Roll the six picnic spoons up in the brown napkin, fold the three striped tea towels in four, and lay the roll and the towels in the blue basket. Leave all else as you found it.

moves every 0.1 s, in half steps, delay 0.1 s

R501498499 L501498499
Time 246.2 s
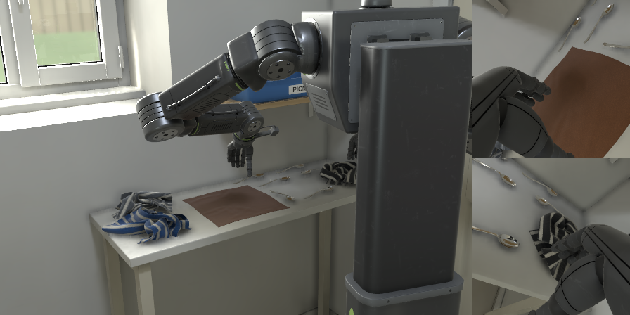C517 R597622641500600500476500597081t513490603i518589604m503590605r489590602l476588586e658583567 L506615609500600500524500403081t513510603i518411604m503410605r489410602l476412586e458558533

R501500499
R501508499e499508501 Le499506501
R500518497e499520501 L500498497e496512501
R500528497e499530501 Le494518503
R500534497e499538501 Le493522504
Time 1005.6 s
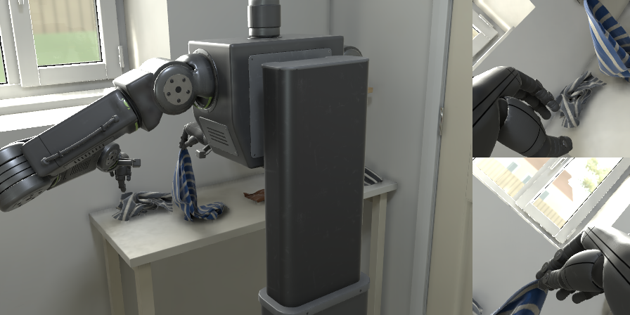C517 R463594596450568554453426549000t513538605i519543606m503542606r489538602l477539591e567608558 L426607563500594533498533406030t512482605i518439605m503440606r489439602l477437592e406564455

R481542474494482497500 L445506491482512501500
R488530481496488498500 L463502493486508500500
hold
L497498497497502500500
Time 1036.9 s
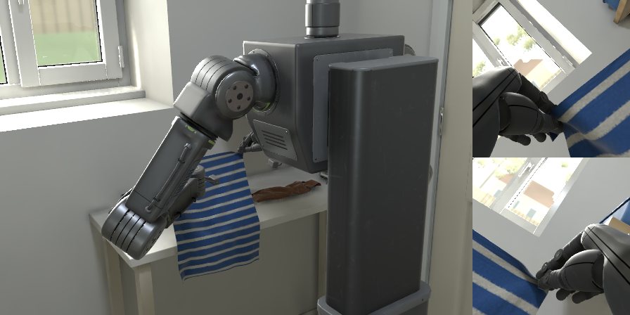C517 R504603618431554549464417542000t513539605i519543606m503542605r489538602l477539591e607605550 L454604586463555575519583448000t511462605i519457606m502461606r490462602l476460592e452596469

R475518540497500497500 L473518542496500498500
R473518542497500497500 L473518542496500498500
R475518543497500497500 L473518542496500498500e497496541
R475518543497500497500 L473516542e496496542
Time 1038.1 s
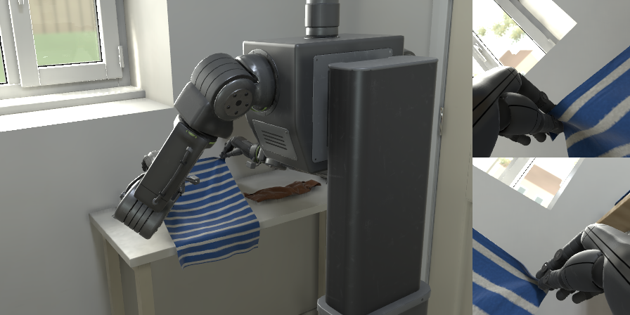C517 R490614640434559546461420546000t513539605i519543606m503542606r489538602l477539591e587603565 L440614609464561571521579443000t511462605i519457606m502461606r490462602l476460592e454596490

R491504511497500500500
hold
R501498499500500500500
hold
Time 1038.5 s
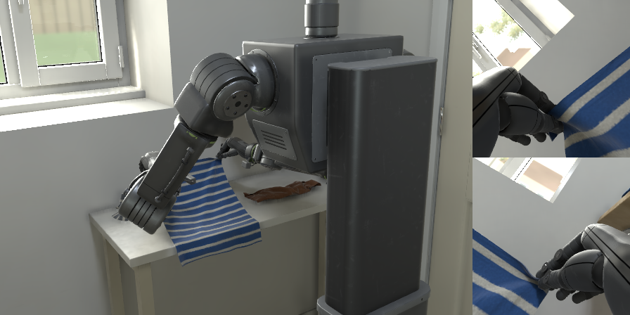C517 R487615644434560545460421547000t513539605i519543606m503542606r489538602l477539591e583602567 L438615613465562571521579442000t511462605i519457606m502461606r490462602l476460592e455596494

R501498499
hold
hold
hold
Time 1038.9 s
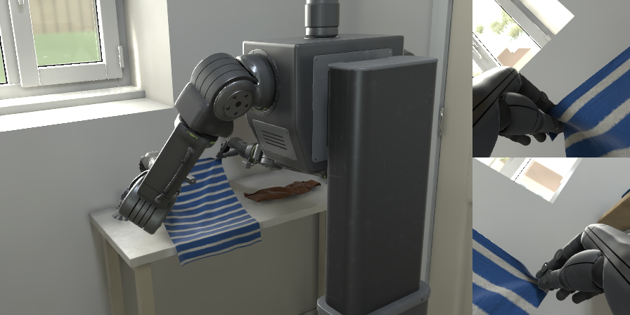C517 R487615644434560545460421547000t513539605i519543606m503542606r489538602l477539591e583602567 L438615613465562571521579442000t511462605i519457606m502461606r490462602l476460592e455596494

hold
hold
hold
hold
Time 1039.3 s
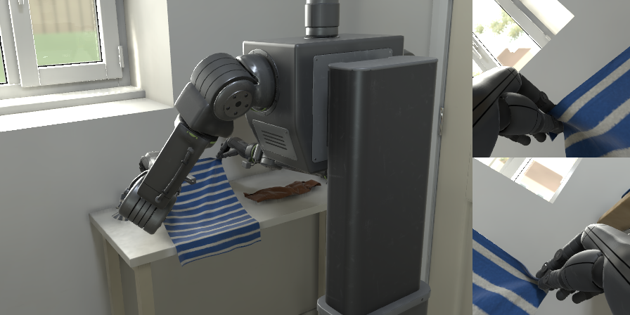C517 R487615644434560545460421547000t513539605i519543606m503542606r489538602l477539591e583602567 L438615613465562571521579442000t511462605i519457606m502461606r490462602l476460592e455596494

hold
hold
hold
hold
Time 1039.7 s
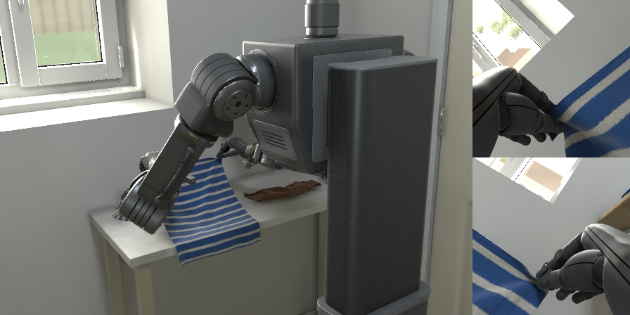C517 R487615644434560545460421547000t513539605i519543606m503542606r489538602l477539591e583602567 L438615613465562571521579442000t511462605i519457606m502461606r490462602l476460592e455596494

hold
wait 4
R495498510 L493496510
R490496521 L487496521e498488527
R484496529 L482496531
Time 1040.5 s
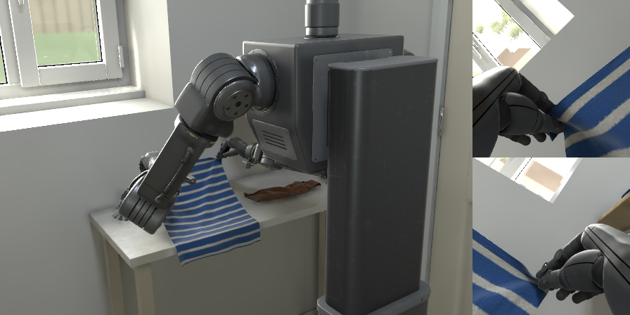C517 R487615644434560545460421547000t513539605i519543606m503542606r489538602l477539591e583602567 L437615613465562571521579442000t511462605i519457606m502461606r490462602l476460592e455596494

R482496531 L481496532
R482496531 L482496531
R484494529 L484494529
R484494529 L482494528
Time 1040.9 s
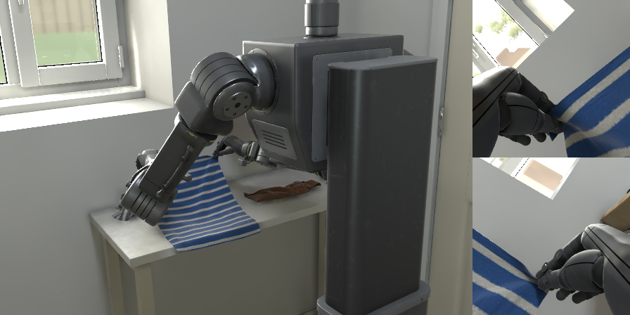C517 R484615650434560545460421547000t513539605i519543606m503542606r489538602l477539591e578599570 L434615619465562571521579442000t511462605i519457606m502461606r490462602l476460592e455593500

R484494529500502500500 L482494531
R482494531 L479494531
R482494528 L482494528
R490496518 L488494519
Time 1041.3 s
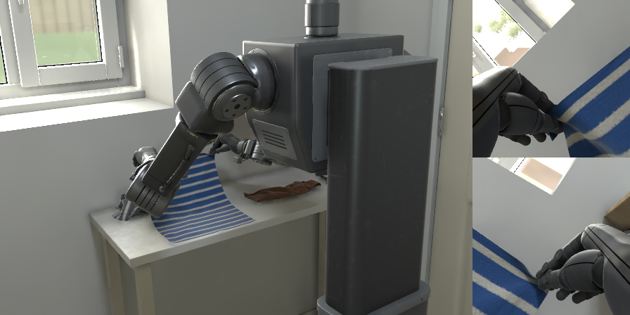C517 R480614655434560546461421547000t513539605i519543606m503542606r489538602l477539591e571597573 L431614624465561571521579442000t511462605i519457606m502461606r490462602l476460592e456591506

R496496507
hold
hold
hold
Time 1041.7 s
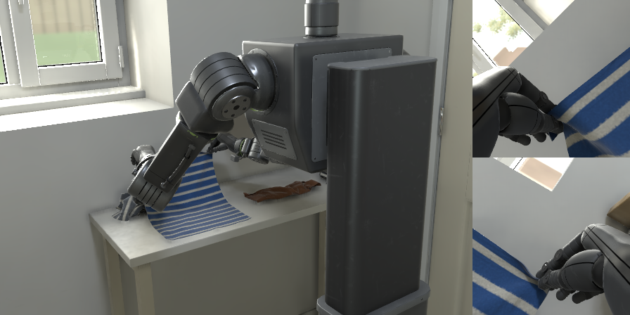C517 R479614658434560546461421547000t513539605i519543606m503542606r489538602l477539591e568595575 L429614627465562571521579442000t511462605i519457606m502461606r490462602l476460592e457590509

hold
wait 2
R500496500 L502496496
hold
hold
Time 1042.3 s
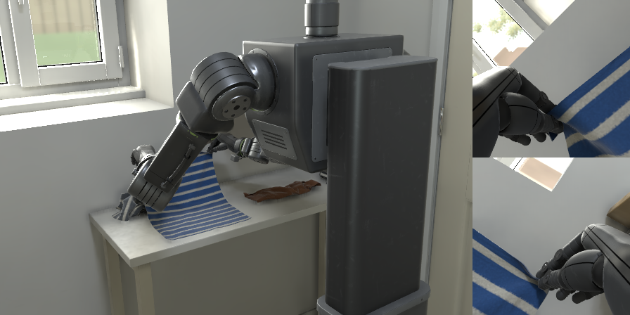C517 R479614658434560546461421547000t513539605i519543606m503542606r489538602l477539591e568595575 L429614627465562571521579442000t511462605i519457606m502461606r490462602l476460592e457590509

L501496499501502501500
hold
hold
L502498496500500500500
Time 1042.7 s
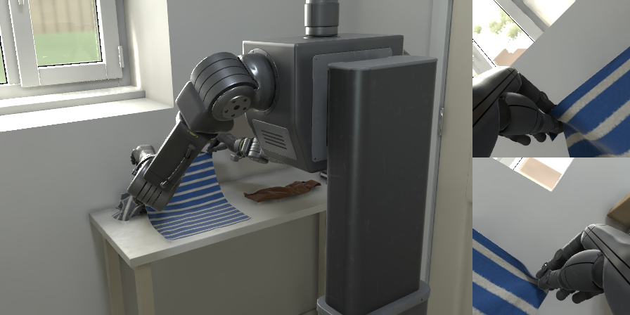C517 R479614658434560546461421547000t513539605i519543606m503542606r489538602l477539591e568595575 L429614627465561571520579442000t511462605i519457606m502461606r490462602l476460592e456590509

R507496490499500499500 L506496489499500499500
R515494478496502496500 L513494476496500498500
R522490465496502493500 L522490465493500498500
R527490455496502493500 L527490458492500497500
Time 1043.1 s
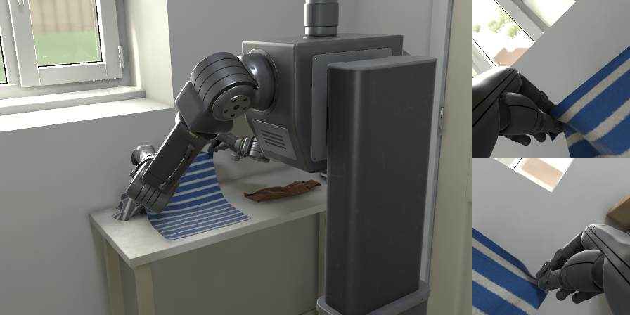C517 R480613657436562545460422549000t513539605i519543606m503542606r489538602l477539591e571595575 L430613625465562570521578441000t511462605i519457606m502461606r490462602l476460592e456591507

R528490454495502494500e572496518 L528490457492500497500
R525492454493502493500e567490519 L528492457492500497500
R525494457493500493500e562486522 L528494457490500498500
R525496457493500493500e555488514 L527494458492500497500
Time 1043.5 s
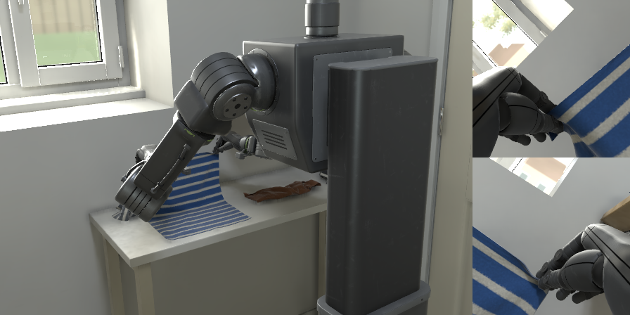C517 R485612649439566544457426552000t513539605i519543606m503542606r489538602l477539591e583595578 L435612618466566567523575437000t511462605i519457606m502460606r490462602l476460592e452591500

R525498457493500493500e548490510 L525498457490500495500
R525504457493500493500e542492507 L525504460490500495500
R524512458493500493500e535494502 L524512461489500497500
R522518462493500493500 L522518462490502498500
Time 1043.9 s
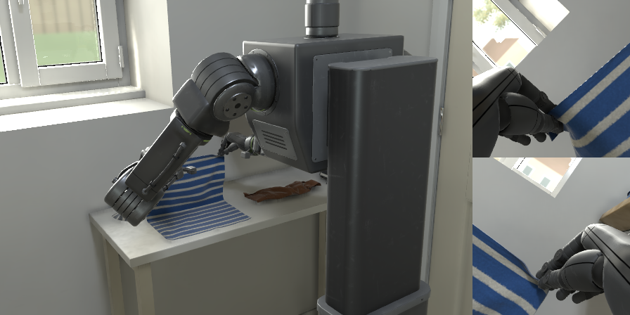C517 R489612642442570542454430555000t513539605i519543606m503542606r489538602l477539591e592594579 L439612611468571563524570433000t511462605i519457606m502460606r490462602l476460592e448591493

R522522465492500494500 L522522465492502497500
R522526465490500493500 L521526464490500495500
R521526464490500493500 L522526465490500495500
R522528465492500491500 L522526465489500497500e493498481
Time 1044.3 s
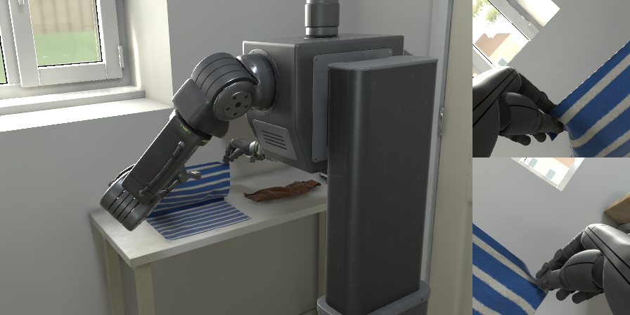C517 R493617636445574538452435558000t513539605i519543606m503542606r489538602l477539591e598593579 L443617605469575559525566429000t511462605i519457606m502460606r490462602l476460592e447591489

R521528464493500493500 L522528465489500497500e493498481
R521528464492500494500 L521528464489500497500
R521528467492500494500 L522528465490500495500
R521528467490500493500 L519530465489500497500
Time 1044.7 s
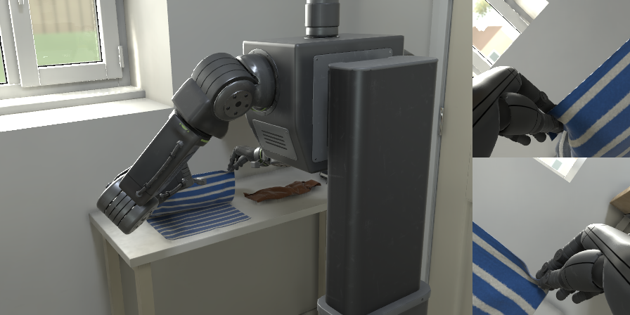C517 R496622630448578535449439561000t513539605i519543606m503542606r489538602l477539591e602594577 L447622599471579554527561425000t511462605i519457606m502460606r490462602l476460592e446591485

R519530468490500493500 L519530468489500497500
R519532468489500491500 L518532469487500495500
R518534469489500491500 L519534471487500495500
R519534471490500490500 L519534471487500495500
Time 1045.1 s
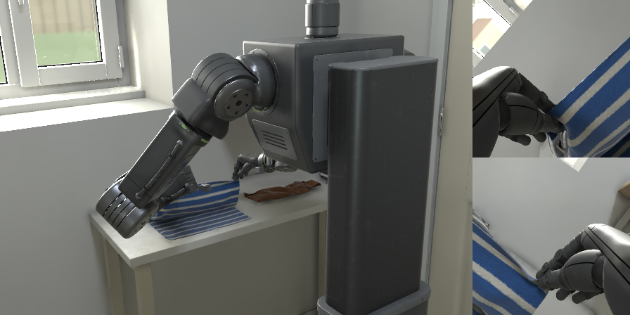C517 R500628624452583530446446565000t513539605i519543606m503542606r489538602l477539591e605594575 L450628593473583548528555421000t511462605i519457606m502460606r490462602l476460592e447592482

R516534471490500490500 L519534471487500495500
R516534471490500490500 L518534469487500495500
R516536471489500491500 L516536471487500495500
R519536471489500491500e510496499 L516536471487500495500e497500494
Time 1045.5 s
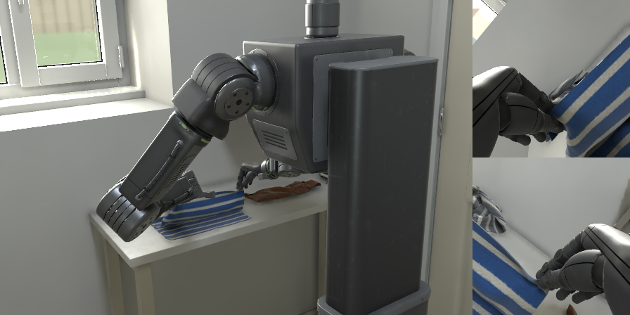C517 R503634619457587525443453568000t513539605i519543606m503542606r489538602l477539591e607594574 L453634588475587542530548417000t511462605i519457606m502460606r490462602l476460592e447593480

R516528476492500494500e508496500 L513528476489500497500
R510516485 L510516485
hold
R500500497499500499500 L503500497499500499500
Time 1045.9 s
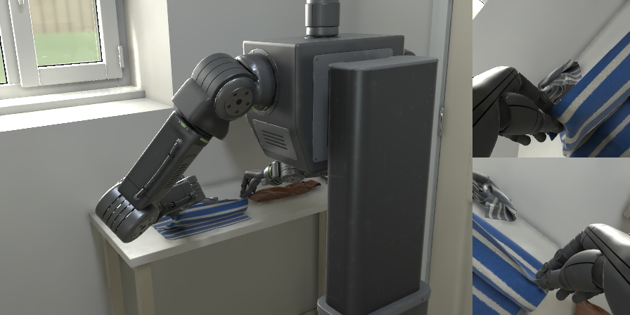C517 R505638616460589521442458570000t513539605i519543606m503542606r489538602l477539591e609594574 L455639585477590537531543415000t511462605i519457606m502460606r490462602l476460592e447593479

hold
hold
hold
R500504492504502502500 L497504491503500500500
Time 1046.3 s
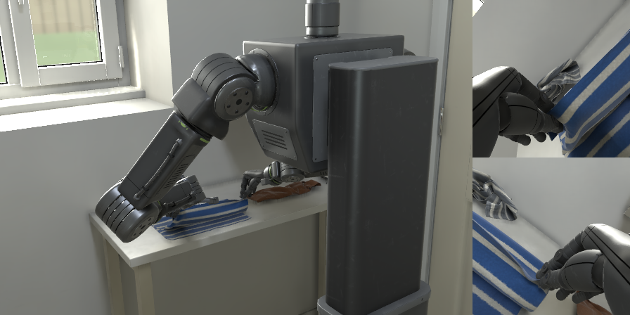C517 R505639616460590520442458570000t513539605i519543606m503542606r489538602l477539591e608593574 L456639585477590536531542415000t511462605i519457606m502460606r490462602l476460592e447593479

R498510483506502503500 L496510484506500500500
R496514476508504503500 L496514479508498500500
R498514474508504503500 L495514477508498500500
R496514476508504503500 L495514477508498500500
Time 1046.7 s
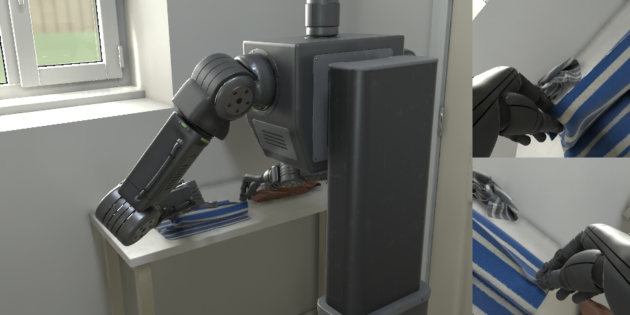C517 R505640613459588524443455569000t513539605i519543606m503542606r489538602l477539591e608596571 L455640582477589539531545416000t511462605i519457606m502460606r490462602l476460592e448593476

R496516476508504503500 L494516479508498500500
R495518477508506503500 L495516480508498500500
R498518480508506503500 L496516482510498502500
R500520483511506503500 L499518484513498502500
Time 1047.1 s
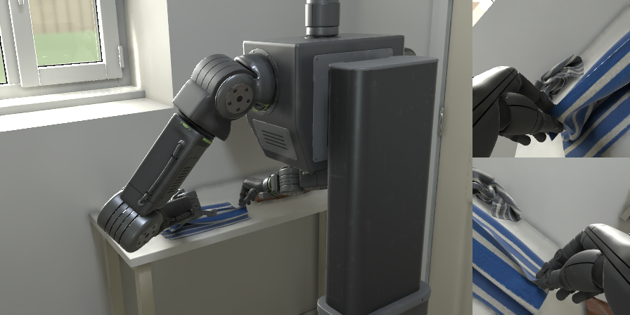C517 R504643609459586529446451568000t513539605i519543606m503542606r489538602l477539591e607600564 L454643579477587543532549419000t511462605i519457606m502460606r490462602l476460592e450595472

R503522486514506503500 L503522486516498502500
R506524489517508503500 L505524487517498500500
R507524490517508503500 L506524489516500499500
R506516492 L504516493513500499500
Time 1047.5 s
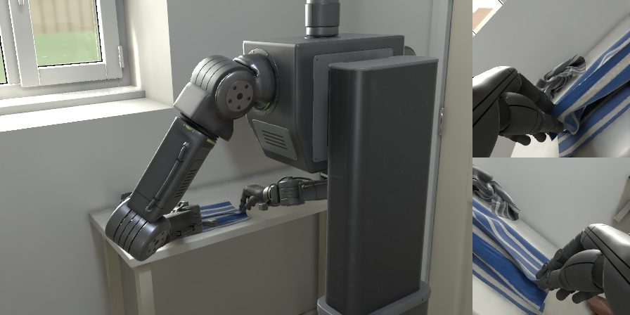C517 R504647608458583538450444566000t513539605i519543606m503542606r489538602l477539591e605604556 L454647577476583551533556424000t511462605i519457606m502460606r490462602l476460592e454597469

R503508494507502502500
L503504497
hold
hold
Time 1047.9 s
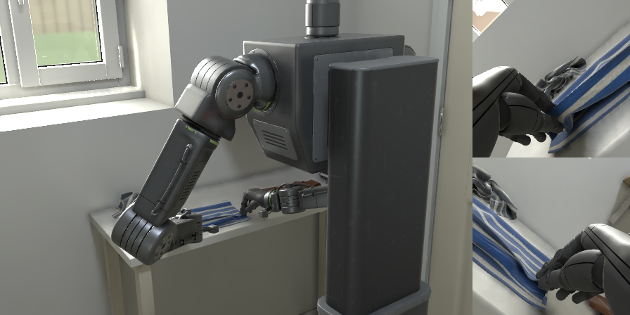C517 R505649607458581542451441564000t513539605i519543606m503542606r489538602l477539591e603606551 L454649577476581554533559426000t511462605i519457606m502460606r490462602l476460592e457599467

R495484510 L494482508
R491466520 L488466517
R484454529 L482454525
R482452531499500501500 L481452526
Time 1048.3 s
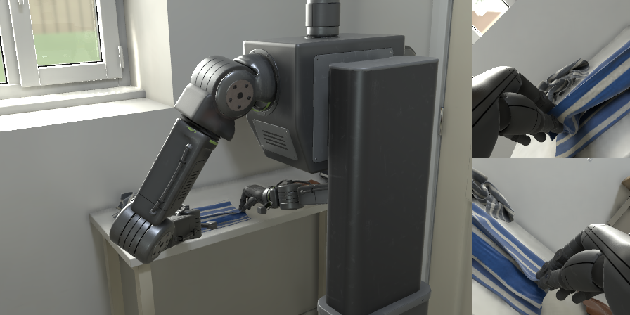C517 R504645609458581542451441564000t513539605i519543606m503542606r489538602l477539591e603606552 L453645578476581554533559426000t511462605i519457606m502460606r490462602l476460592e456599468

R481452532 L479450528
R482452533501500501500 L479452528
R482454533503500503500e488488539 L479454531501500501500
R481456535e485488539 L479456533504500502500
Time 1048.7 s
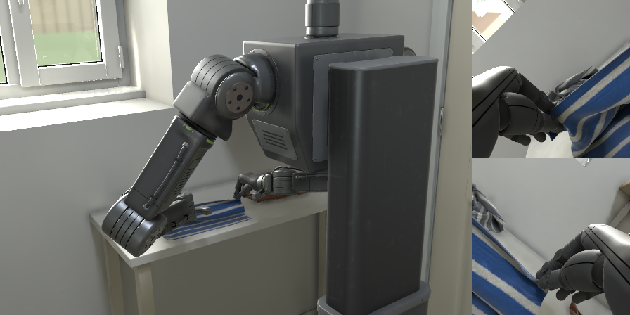C517 R500637615457580542451441564000t513539605i519543606m503542606r489538602l477539591e602604559 L449637584476581554533559426000t511462605i519457606m502460606r490462602l476460592e452596471

R481458538506500503500e482488536 L479458536506500503500
R478458538506500503500 L478458538506500503500
R478458538506500503500 L478458538506500503500e484486532
R478458538504500504500 L478458538504500502500
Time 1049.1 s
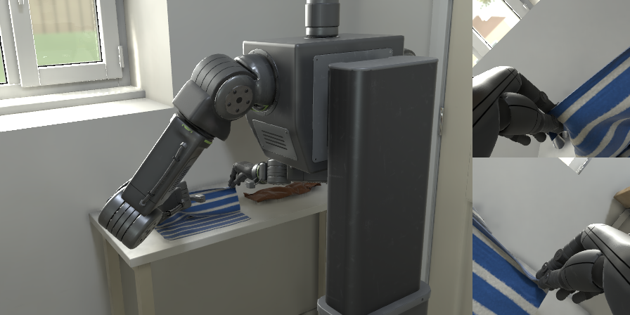C517 R496630622456579544452438563000t513539605i519543606m503542606r489538602l477539591e599602565 L445630590475579556532561428000t511462605i519457606m502460606r490462602l476460592e449594476

R478460538504500504500 L476460536506500503500
R478462538504500504500 L476460536
R478464538 L478462538504500502500
R478464538504500502500 L478464538504500502500
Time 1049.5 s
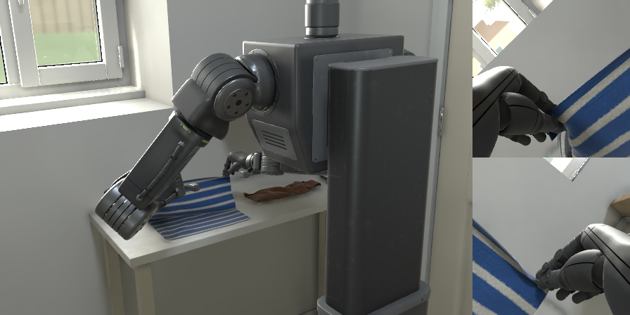C517 R492624628454577545454436561000t513539605i519543606m503542606r489538602l477539591e595600570 L441624597474577558531564429000t511462605i519457606m502460606r490462602l476460592e447592481

R479466539504502502500 L478466538504500502500
R478468538 L478468538504500502500
R481472535503500503500 L479472533504500502500
R484474529503500503500 L481476529504500502500
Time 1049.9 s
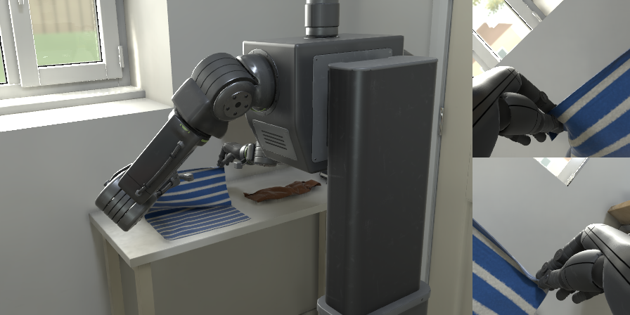C517 R487618635454575547455435560000t513539605i519543606m503542606r489538602l477539591e590598574 L437618604473576560531565431000t511462605i519457606m502460606r490462602l476460592e446590487

R491484520 L490484518
R497496506 L497496506e497494511
R504510493 L506510492500500500500
R512520481499500499500e507506490 L509520480499500499500
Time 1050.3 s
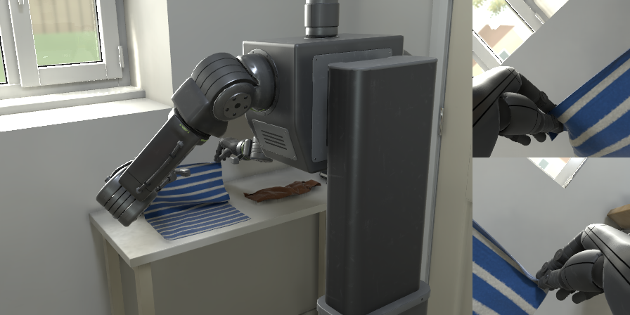C517 R486616639453574548455434560000t513539605i519543606m503542606r489538602l477539591e587596576 L435616607473575561530566432000t511462605i519457606m502460606r490462602l476460592e445589490

R516528474e515508486 L516528474
R521532469 L518530469499500499500
R521534469499500499500 L519532468497500500500
R521532469 L519532468
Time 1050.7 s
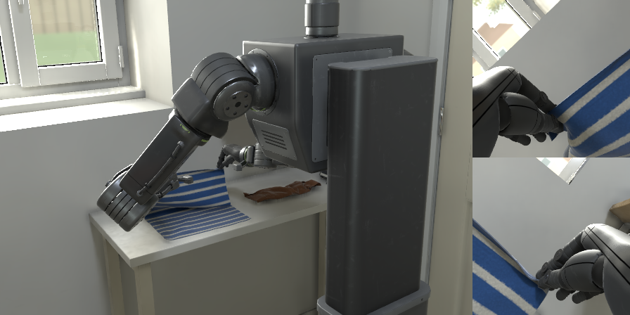C517 R488621634454575547455434560000t513539605i519543606m503542606r489538602l477539591e590598574 L437621603473575560531566431000t511462605i519457606m502460606r490462602l476460592e446591487

R519530471497500497500 L519532468496500498500
R518532469496500498500 L518532469
R518530472 L519530471497500497500
R518528472496500498500 L518528472496500498500
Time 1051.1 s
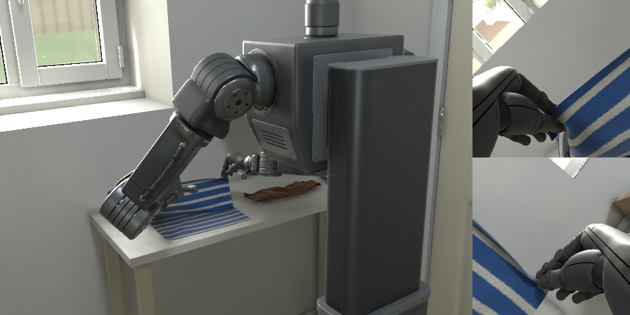C517 R491627629455577546454436561000t513539605i519543606m503542606r489538602l477539591e592600570 L441627598473577558531564430000t511462605i519457606m502460606r490462602l476460592e448593483

R518528472 L518528472
R516526474497500497500 L516526474496500498500
R516528474497500497500 L516528474
R516526474497500497500 L516526474496500498500
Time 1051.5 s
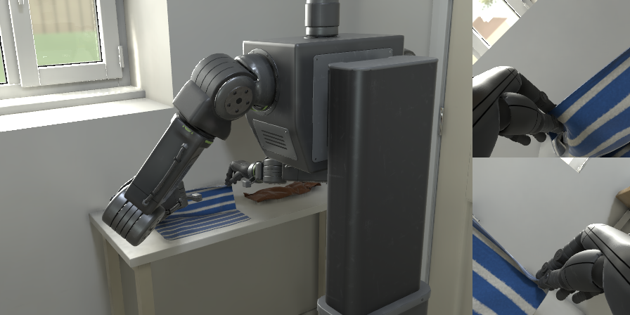C517 R494632625455578544453438562000t513539605i519543606m503542606r489538602l477539591e595602566 L444632593474578557532562428000t511462605i519457606m502460606r490462602l476460592e450595479

R516528474497500497500 L518528472496500498500
R516526474496500498500 L516526474496500498500e500502486
R516528474496500498500 L516526474496500498500e502502484
R518526475497500497500 L515524475497500497500
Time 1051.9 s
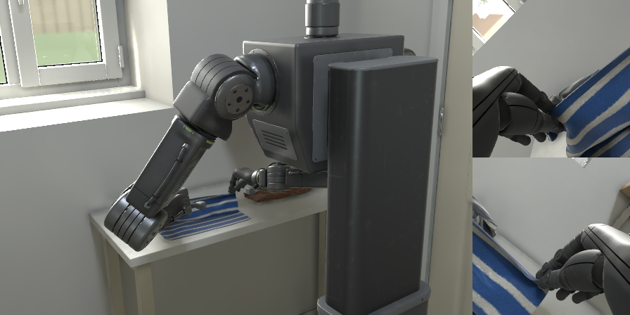C517 R497637620457579543452440564000t513539605i519543606m503542606r489538602l477539591e597603562 L446637589475580555533560427000t511462605i519457606m502460606r490462602l476460592e452596476

R513518482 L510516482
R507508490499500499500 L506508489
hold
L501500499
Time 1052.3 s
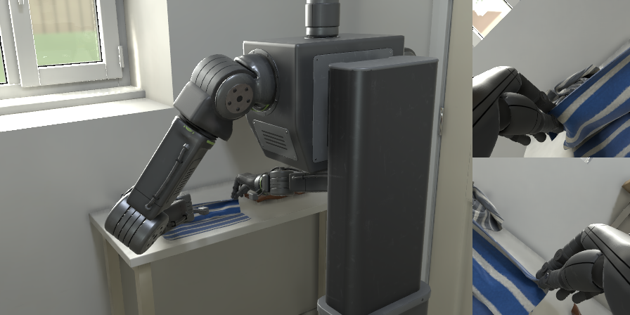C517 R499640618457580542451441564000t513539605i519543606m503542606r489538602l477539591e599604560 L448640586476581554533559426000t511462605i519457606m502460606r490462602l476460592e452597474

hold
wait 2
R504504493499502499500e503498506 L504504493497502500500
R507508487496502496500e504496504 L506508489494502497500
R510512482496502493500e506498503 L509512486492502497500
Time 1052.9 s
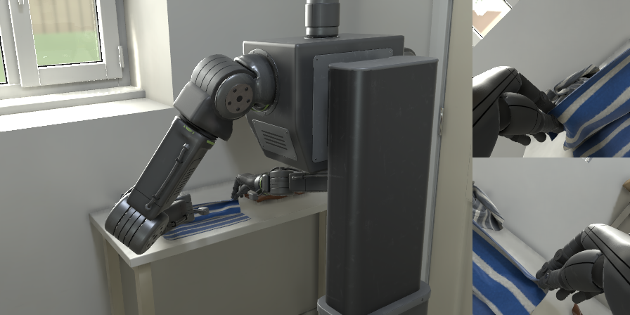C517 R499640617458581541451441565000t513539605i519543606m503542606r489538602l477539591e599604560 L448640586476581554533559426000t511462605i519457606m502460606r490462602l476460592e452597474

R510514482496502493500 L510512485492500497500
R512514481496502493500 L512514483492500497500
R510514482495502491500 L512514483493500496500
R512514481493502493500 L512514483493500496500
